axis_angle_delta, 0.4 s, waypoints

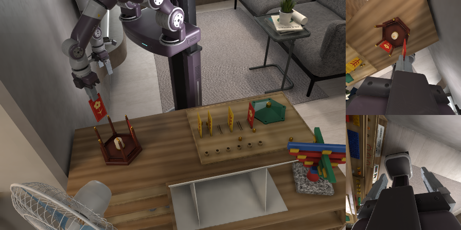R 329 -118 170, 0 -1 -100, 0 -100 1, 94. L 543 251 313, -1 1 -100, 30 -95 -1, 3. Base. Camera 769 1152 996, -40 -60 -70, -77 63 -10

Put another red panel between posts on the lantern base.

right position: 0.0 0.1 0.0; rotation: -0.35 0.93 -0.07 0.1
left position: 1.0 -1.3 -11.3; rotation: -0.24 -0.28 -0.93 1.1; gripper: 0.0
base: 0.0 0.0 0.0
